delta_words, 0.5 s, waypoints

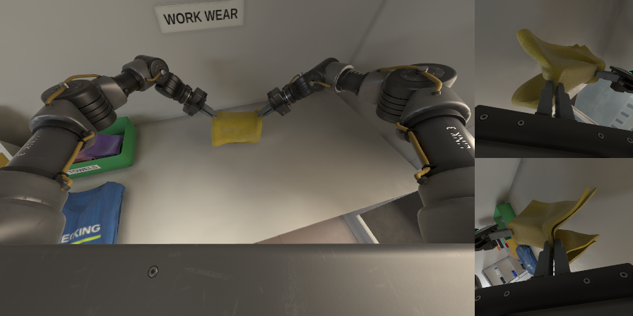R 103 476 554, -74 68 0, 68 74 1, 4. L -104 476 553, 73 68 0, 68 -73 0, 6. Base. Head 0 56. Camera 666, 0 83 56, 100 0 0

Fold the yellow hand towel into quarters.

R right 1 down 3 away 3 tipaway 6 close 4 L left 1 down 1 away 3 tipaway 6 open 1 B500500500
